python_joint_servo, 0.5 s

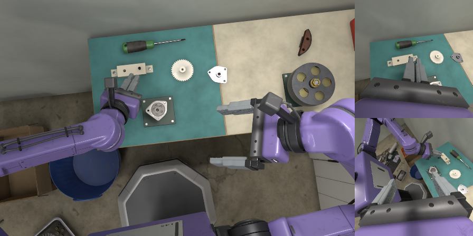R joints 152 89 74 123 117 100 -42, 323 -212 359, 12 76 -64, 91 -34 -22, 94. L joints 116 26 66 118 35 61 70, 522 -35 117, 68 -34 -64, -45 -89 0, 6. Torso joints 689. Camera 320 -127 930, 9 -1 -100, -19 -98 -1
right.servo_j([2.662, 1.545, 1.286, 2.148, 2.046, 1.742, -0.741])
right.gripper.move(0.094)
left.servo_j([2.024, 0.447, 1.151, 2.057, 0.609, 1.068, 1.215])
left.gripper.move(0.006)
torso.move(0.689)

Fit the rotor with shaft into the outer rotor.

right.servo_j([2.662, 1.544, 1.286, 2.147, 2.046, 1.741, -0.741])
left.servo_j([2.020, 0.433, 1.204, 2.216, 0.605, 0.977, 1.175])
left.gripper.move(0.000)
